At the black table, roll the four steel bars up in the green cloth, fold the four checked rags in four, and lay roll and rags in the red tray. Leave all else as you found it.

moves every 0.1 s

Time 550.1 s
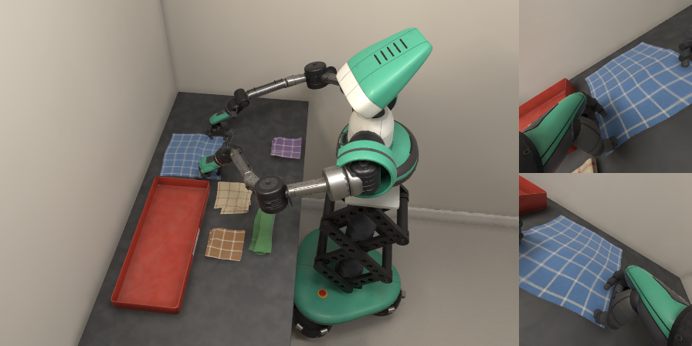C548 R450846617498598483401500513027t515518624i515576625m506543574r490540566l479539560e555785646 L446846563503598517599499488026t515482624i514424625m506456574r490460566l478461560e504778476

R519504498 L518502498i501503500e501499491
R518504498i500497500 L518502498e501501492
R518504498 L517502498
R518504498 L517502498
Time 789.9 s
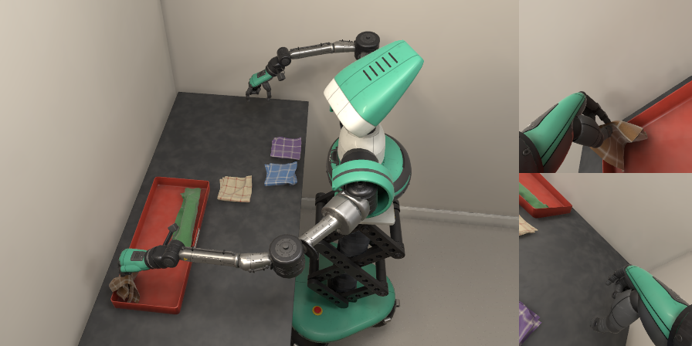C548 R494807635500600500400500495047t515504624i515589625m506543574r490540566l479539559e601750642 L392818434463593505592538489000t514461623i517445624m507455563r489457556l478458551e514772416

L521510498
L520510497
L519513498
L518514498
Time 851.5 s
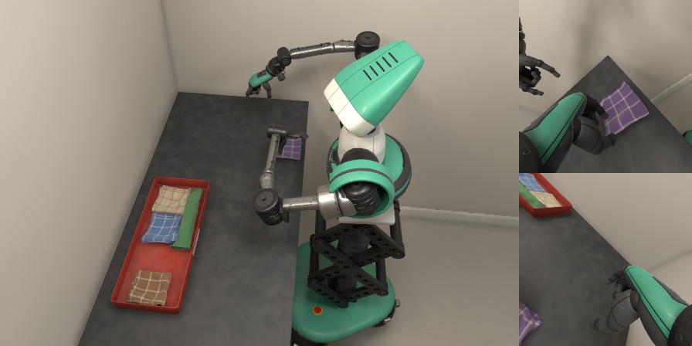C548 R494807635500600500400500495047t515504624i515589625m506543574r490540566l479539559e601750642 L517831584498600507487506401018t515476624i515430625m506457574r490460566l478461559e503791474

L513518509
L510516506501500499500
L508512504
L505508503500500499500
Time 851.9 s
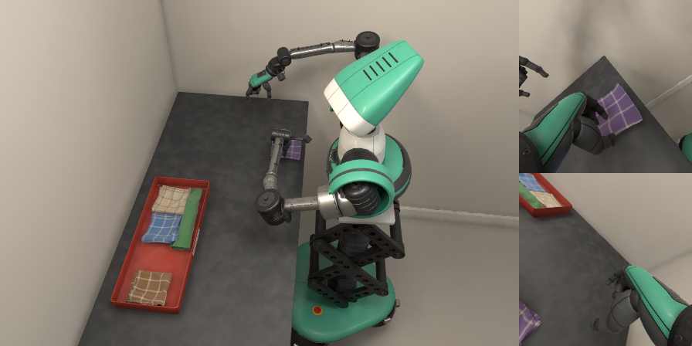C548 R494807635500600500400500495047t515504624i515589625m506543574r490540566l479539559e601750642 L522838587500600507488507401018t515476624i515430625m506457574r490460566l478461559e505795477

L502504502
hold
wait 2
L500502499
L500506500
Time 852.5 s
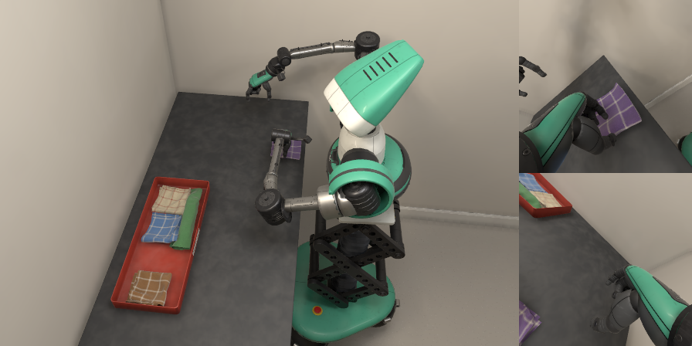C548 R494807635500600500400500495047t515504624i515589625m506543574r490540566l479539559e601750642 L522839588501600507488507401018t515476624i515430625m506457574r490460566l478461559e506795477

L501510500
L501512500
L500512499
L500511499
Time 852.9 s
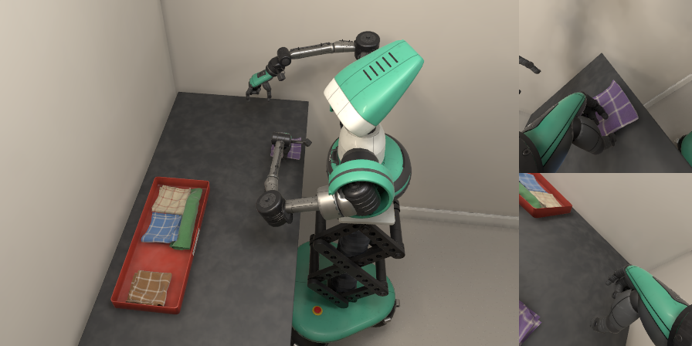C548 R494807635500600500400500495047t515504624i515589625m506543574r490540566l479539559e601750642 L522843588501600507488507401018t515476624i515430625m506457574r490460566l478461559e507797477

L500508500
L500506500
hold
hold
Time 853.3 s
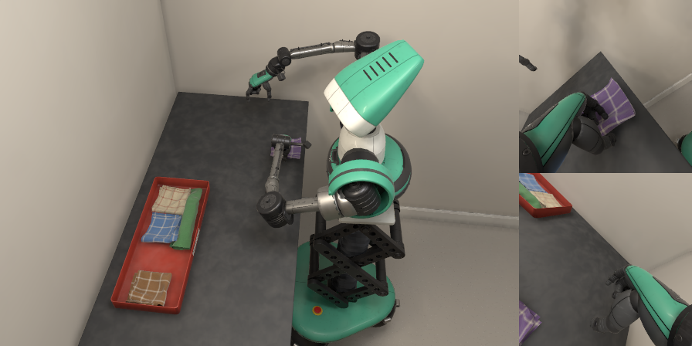C548 R494807635500600500400500495047t515504624i515589625m506543574r490540566l479539559e601750642 L522845588501600507488507401018t515476624i515430625m506457574r490460566l478461559e507798477

hold
Lt500496499i500504499m500500499r500500499
Lt501491498i501509498m500500497r500500497l501499498
Lt502483496i502516496m500500497
Lt502477493i503521493m500500497r500500497l501499497
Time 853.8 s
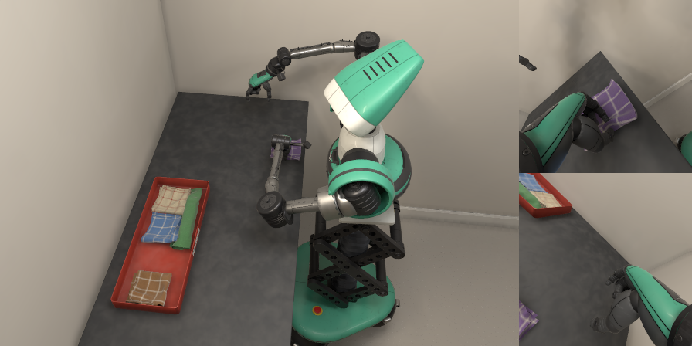C548 R494807635500600500400500495047t515504624i515589625m506543574r490540566l479539559e601750642 L522846588501600507488507401000t516464621i517443622m506457571r490460564l479460557e507798477

Lt501486496i502514496m500500497r500500497
Lt500493498i500507498m500500497r500500497l500500498
Lt500495499i500505499m500500497r500500497l500500498
Lt500497500i500503500m500500497r500500497l500500498
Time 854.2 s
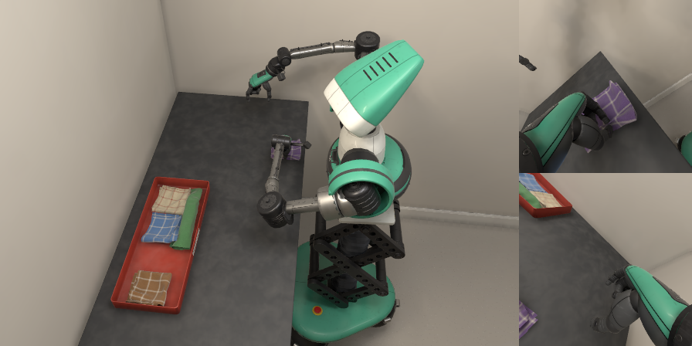C548 R494807635500600500400500495047t515504624i515589625m506543574r490540566l479539559e601750642 L522846588501600507488507401000t516461621i516445623m506457567r490460560l479460554e507798477

Lt500498500i500502500m500500497l500499498
Lt500498500m500500497r500499497l500499498
Lt500499500i500501500m500499498l500499498
Lt500501501i500500501r500499499
Lt500502501i500499501m500499501r499499500l501500500
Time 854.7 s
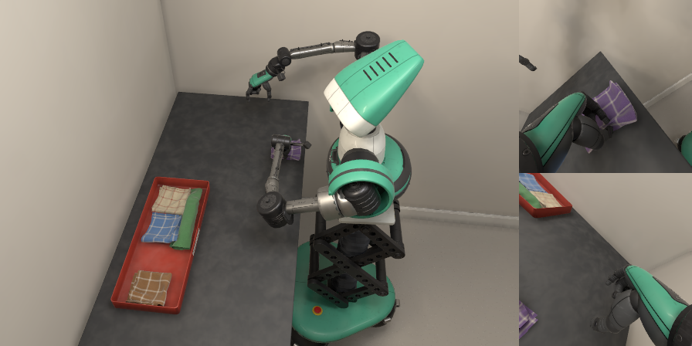C548 R494807635500600500400500495047t515504624i515589625m506543574r490540566l479539559e601750642 L522846588501600507488507401000t516463623i516444624m506456564r490459557l478459552e507798477

Li500498501m500500502r499499502l501501502
Lm500500503r500500503l500501503
Lt499501501i499497501m500501504r500500503l500501503
Lt499502501m500501504r500501503l500501503
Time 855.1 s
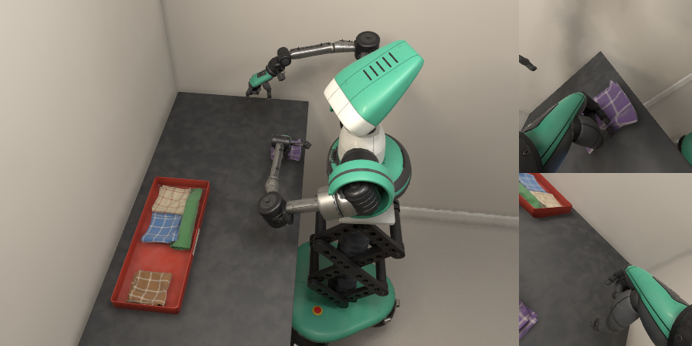C548 R494807635500600500400500495047t515504624i515589625m506543574r490540566l479539559e601750642 L522846588501600507488507401000t515464624i516444624m507456568r490459560l478460555e507798477

Li499497501m500500502r500500502
L500499500t500502500i499496501m500500502r500500502l500500502
L500498500t500504501i499494501m500500502r500501503l501501502
L500496500t500504501i499494501m500500502r500501503l501501503
L500495500t500505500i499494500m500500502r500500502l500500502
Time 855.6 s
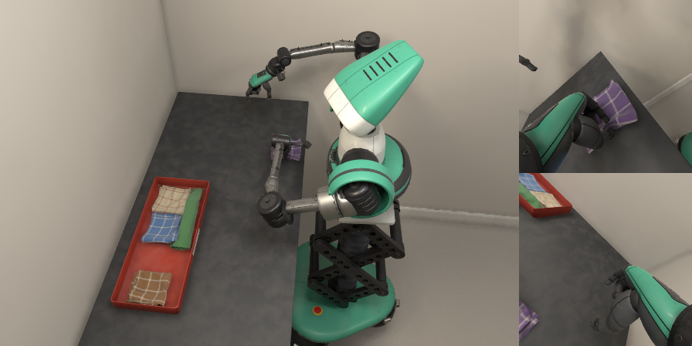C548 R494807635500600500400500495047t515504624i515589625m506543574r490540566l479539559e601750642 L522845588501600507488507401005t515468625i515439625m507457571r490460564l479461558e507798477

L500495499t500503500m500500502r500500502l500500501
L500496498501500500500t500504500i500496500m500500502r500500501
L499496497
L499496497501500500500t500504500i500496500
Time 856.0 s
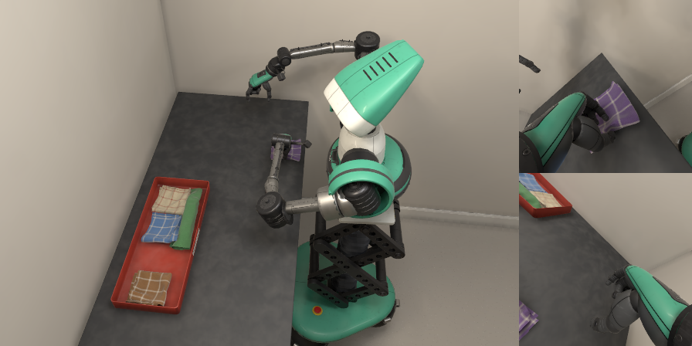C548 R494807635500600500400500495047t515504624i515589625m506543574r490540566l479539559e601750642 L522843587501600508488508401012t515472624i515434625m507456574r490460566l479461559e507798476

L499496497501500500500
L500497497502500500500t501504500i500496500
L500497497
L500498497t500504500i500497500
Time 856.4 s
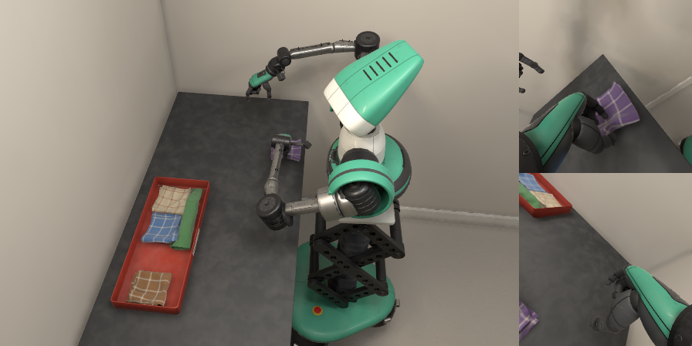C548 R494807635500600500400500495047t515504624i515589625m506543574r490540566l479539559e601750642 L522842586501600510488510401018t515476624i515430625m507456574r490460566l479461559e506798474

L500498497501500499500
hold
L500499499
hold
hold
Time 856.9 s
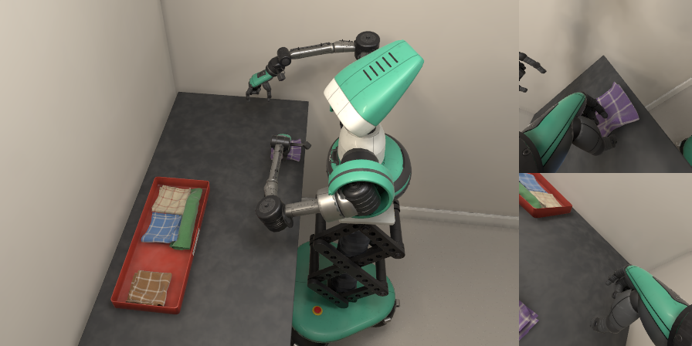C548 R494807635500600500400500495047t515504624i515589625m506543574r490540566l479539559e601750642 L522842585502599510488511401022t515479624i515428625m507456574r490460566l479461559e506798473

hold
L500502502
L500504504499500501500
L501507505
L500509504499500500500e500499506
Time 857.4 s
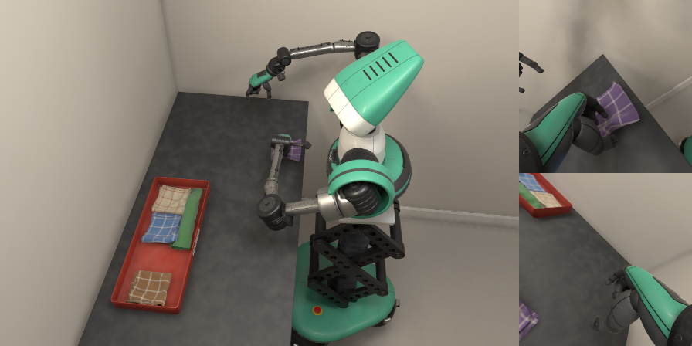C548 R494807635500600500400500495047t515504624i515589625m506543574r490540566l479539559e601750642 L522843586501600510488510401022t515479624i515428625m507456574r490460566l479461559e507798475

L500509502499500500500
L500506501
L501503500
L500503499
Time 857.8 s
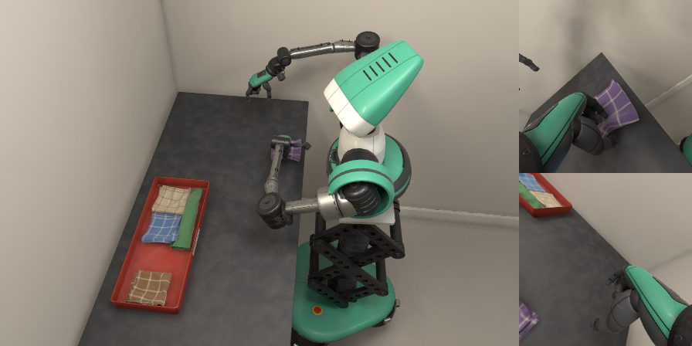C548 R494807635500600500400500495047t515504624i515589625m506543574r490540566l479539559e601750642 L522845587501600509488509401022t515479624i515428625m507456574r490460566l479461559e507798476

hold
Lt501499500
hold
Lt501498500i500501500
L500503499502500499500t501492499i501506499m500500499r500500499l500500499
Lt501485497i501514497m500500497r500500497l501500498
L500503500503500500500t502475493i502522493l501500497
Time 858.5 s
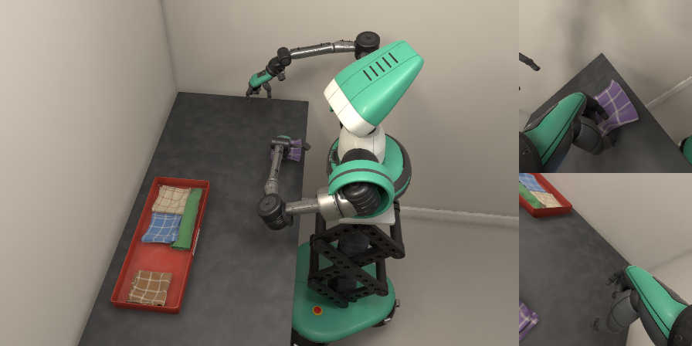C548 R494807635500600500400500495047t515504624i515589625m506543574r490540566l479539559e601750642 L522845587501600510488510401017t515476624i516432625m507456573r490460565l479461559e507798475

L500502500503500500500t502478493i502519494m500500497r500500497
L500500500503500500500t501486495i502512496m500500497r500500497l501500497
L500500499503500499500t501489497i502509497m500500497r500500497
L500500499503500499500t501491498i502508498m500500497r500500497l500499498
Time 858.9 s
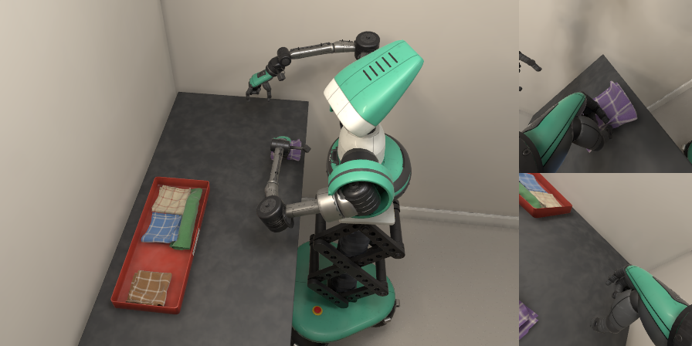C548 R494807635500600500400500495047t515504624i515589625m506543574r490540566l479539559e601750642 L522846587502599514488514402000t516461621i517444622m507456568r490460561l479461555e507800473

L500500499503500499500i501509498m500500497r500499497l500500498
L500500500502500500500t500492498i500508498m500500497l500499498
L500501500502500500500t500491497i501509497m500500497r500499498l500499498
L500501499502500500500t500493498i501507498m500499498r500499498
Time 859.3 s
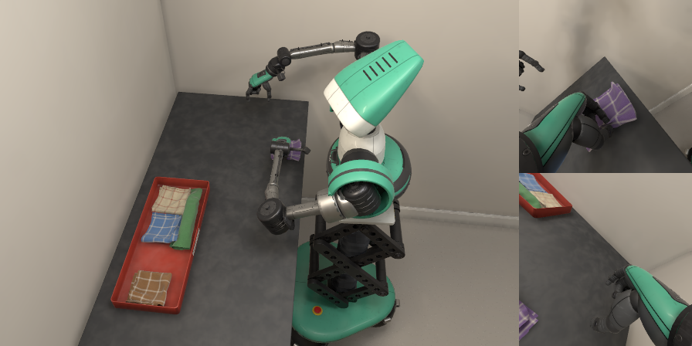C548 R494807635500600500400500495047t515504624i515589625m506543574r490540566l479539559e601750642 L522846587502599517488517402000t516461622i516444623m507456565r490459558l479460552e507800472

L500501499502500500500t500495499i501504499l500499499
Lt500498500i500503500m500499499r499499499
Lt500500501i500501500r499498499
Lt500501501i499500500m499500501r500499501l500500501
Lt500502501m499501503r500500502l500500502
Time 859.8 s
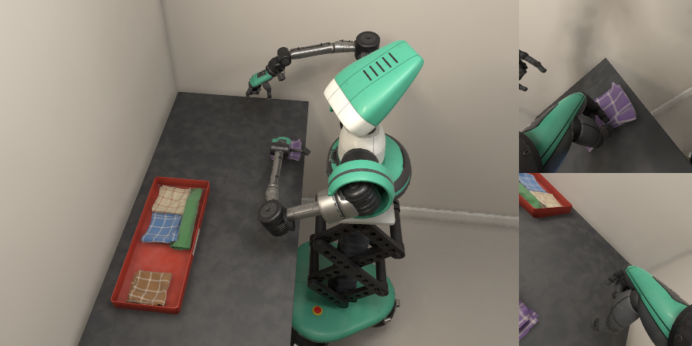C548 R494807635500600500400500495047t515504624i515589625m506543574r490540566l479539559e601750642 L522846587502598519488519403000t516461623i516443624m507455563r490457557l478459552e508801471

Li500499501m500501504r500501503l501501503
Lt500503501m500501504r500501503l501501503
Lt499500500i500503499m500500504r500501503
Lt500495498i501508497m500500501r500500501
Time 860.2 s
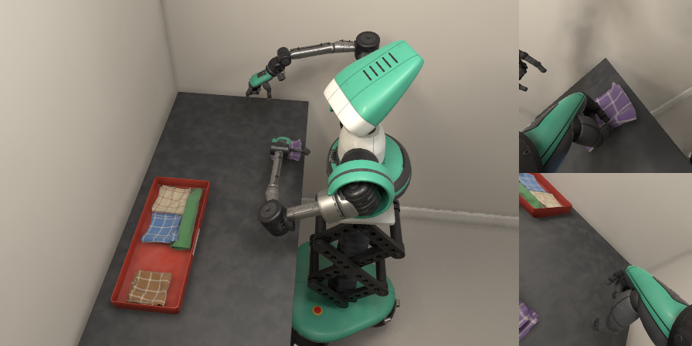C548 R494807635500600500400500495047t515504624i515589625m506543574r490540566l479539559e601750642 L522846587502598519488519403000t516461623i516442625m506456569r490459561l479460555e508801471

Lt501490497i502512496m500499498r500499498l500499498
Lm500500497
Lm500500497r500499497
Li502511496m500500497r500499497l500499498
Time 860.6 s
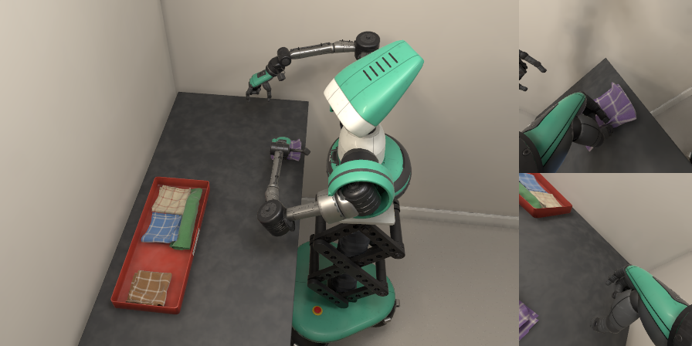C548 R494807635500600500400500495047t515504624i515589625m506543574r490540566l479539559e601750642 L522846587502598519488519403000t516460623i516443625m507456565r490457558l478459553e508801471

hold
Lm500499498
Lt500490497l500500499
hold
L500500500
L500498501499500500500i502512495
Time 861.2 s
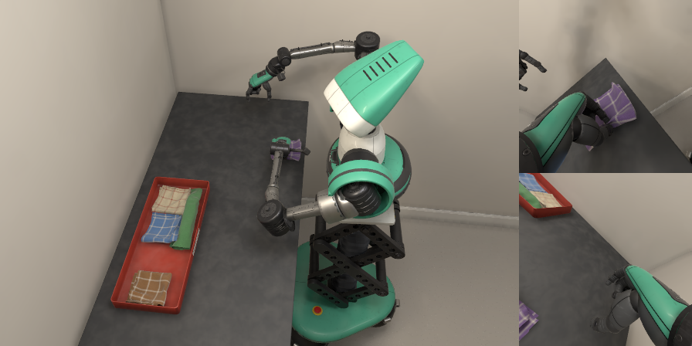C548 R494807635500600500400500495047t515504624i515589625m506543574r490540566l479539559e601750642 L522846587502598519488519403000t516460623i516443625m507455563r490457556l478458551e508801471

L500494501497500500500
L501490502496500501500i502512496
L500485502495500501500
L500482503495500501500
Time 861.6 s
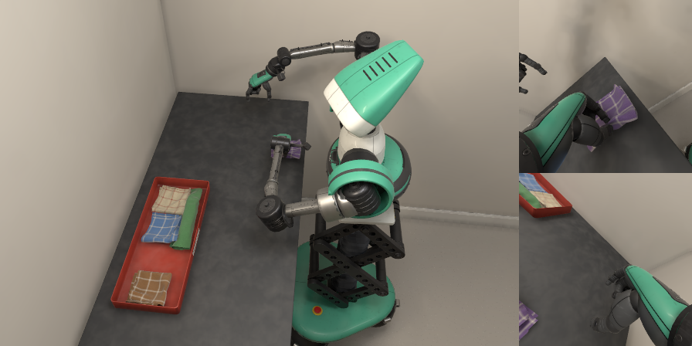C548 R494807635500600500400500495047t515504624i515589625m506543574r490540566l479539559e601750642 L522841587502599513488513402000t516460623i517444625m507455563r490457556l478458551e506798473

L499478503495500500500t500489496i501512496
L499477503496500500500
L499475504497500500500
L498475504497500501500t501488496
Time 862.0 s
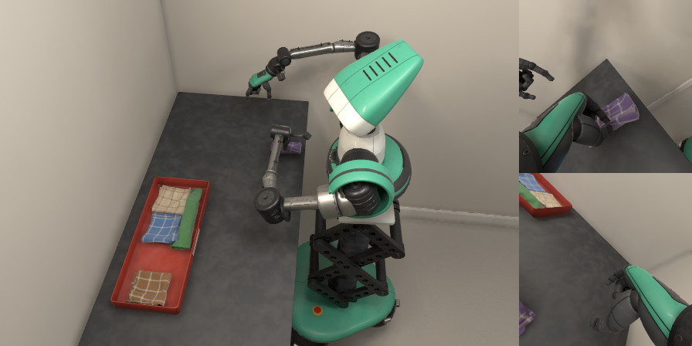C548 R494807635500600500400500495047t515504624i515589625m506543574r490540566l479539559e601750642 L521832589501600508488508401000t515460624i516445625m507455563r490457556l478458551e505793477

L496475503
L495475501498499500500i502512495
L492476497
L490476494499498500500
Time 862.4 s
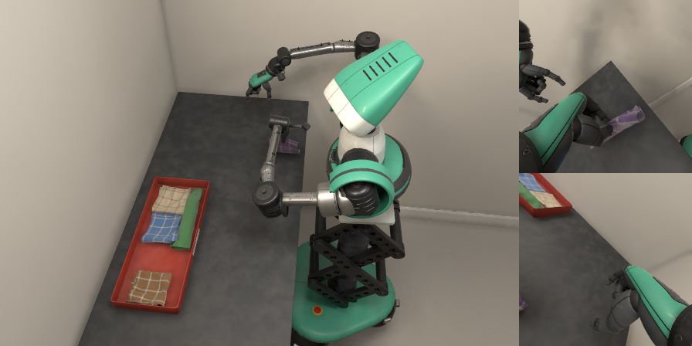C548 R494807635500600500400500495047t515504624i515589625m506543574r490540566l479539559e601750642 L520824589501600506489506401000t515460624i516445625m507455563r490457556l478458551e503788479

L487477491499497500500
L486478489500497500500e494487491
L485479489500497500500
L485479489500497500500
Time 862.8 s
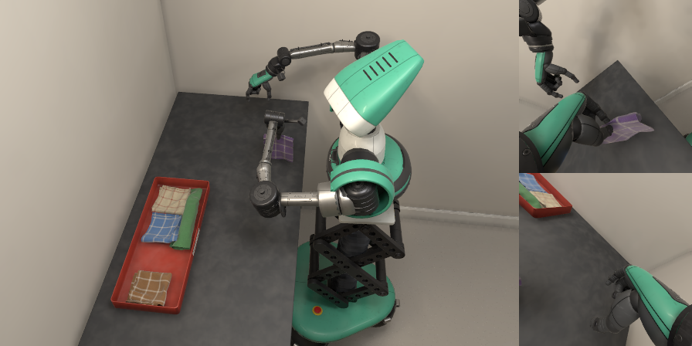C548 R494807635500600500400500495047t515504624i515589625m506543574r490540566l479539559e601750642 L513814584500600505493505400000t515460624i516445625m507455563r490457556l478458551e501784476

L487480489500497500500
L489482491500497500500
L492487493
L494492496
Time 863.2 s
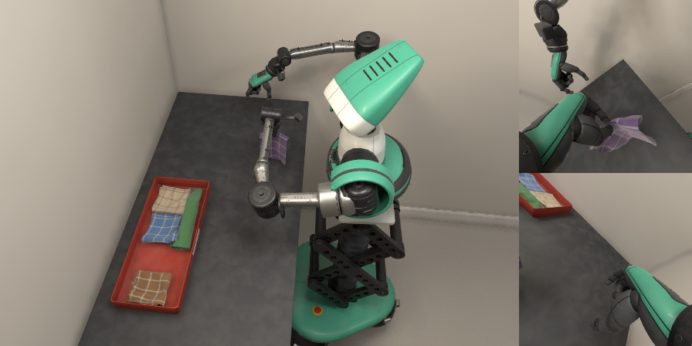C548 R494807635500600500400500495047t515504624i515589625m506543574r490540566l479539559e601750642 L509808581500600505496505400000t515460624i516445625m507455563r490457556l478458551e499781473

L497496498
hold
hold
hold
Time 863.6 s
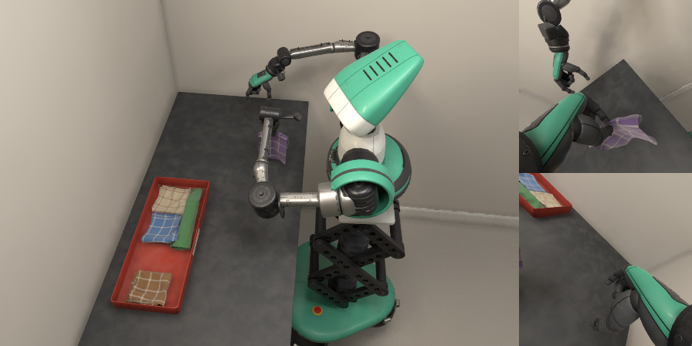C548 R494807635500600500400500495047t515504624i515589625m506543574r490540566l479539559e601750642 L509807581500600505496505400000t515460624i516445625m507455563r490457556l478458551e499780472

hold
hold
hold
hold
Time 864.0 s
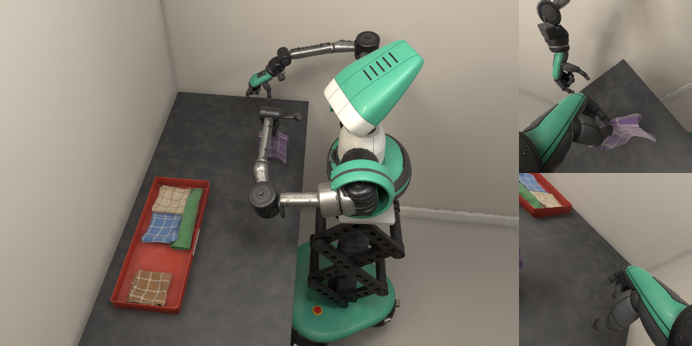C548 R494807635500600500400500495047t515504624i515589625m506543574r490540566l479539559e601750642 L509807581500600505496505400000t515460624i516445625m507455563r490457556l478458551e499780472

hold
hold
hold
hold
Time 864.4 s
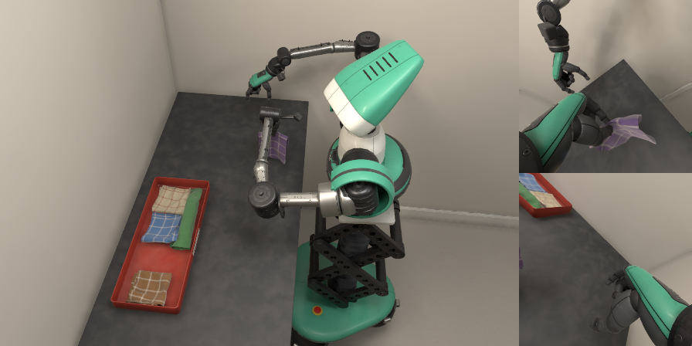C548 R494807635500600500400500495047t515504624i515589625m506543574r490540566l479539559e601750642 L509807581500600505496505400000t515460624i516445625m507455563r490457556l478458551e499780473

hold
hold
hold
hold
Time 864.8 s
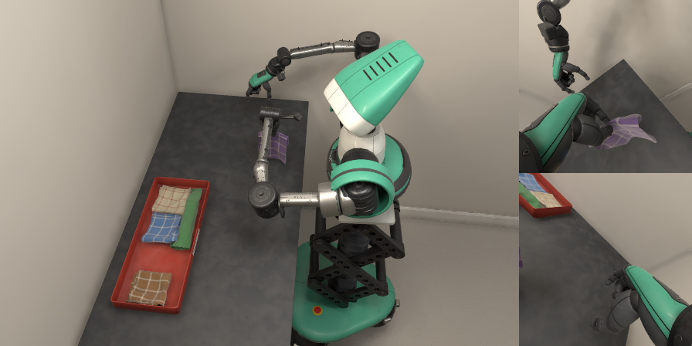C548 R494807635500600500400500495047t515504624i515589625m506543574r490540566l479539559e601750642 L509807581500600505496505400000t515460624i516445625m507455563r490457556l478458551e499780473

hold
hold
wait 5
L496498495500499500500
L492496490500497500500
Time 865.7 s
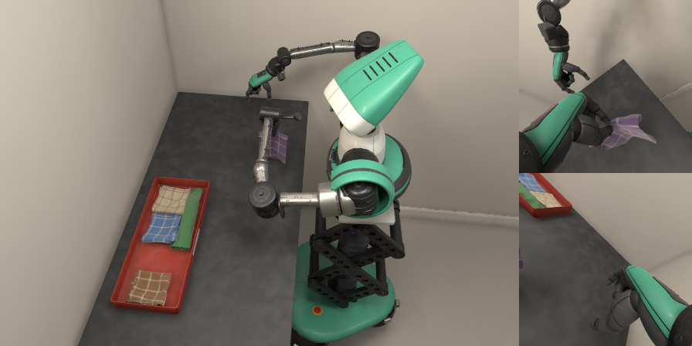C548 R494807635500600500400500495047t515504624i515589625m506543574r490540566l479539559e601750642 L508807580500600505496505400000t515460624i516445625m507455563r490457556l478458551e499780472

L485493481501495500500
L479491474501494500500
L473489466501492500500
L470487462501491500500
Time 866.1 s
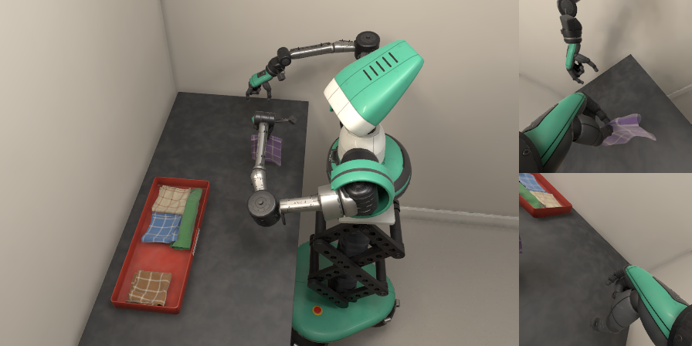C548 R494807635500600500400500495047t515504624i515589625m506543574r490540566l479539559e601750642 L501804571499600507505507400000t515460624i516445625m507455563r490457556l478458551e498780462

L468486460501490500500
L467486460501490500500e503493462
L467488459501490500500
L467489458501489500500
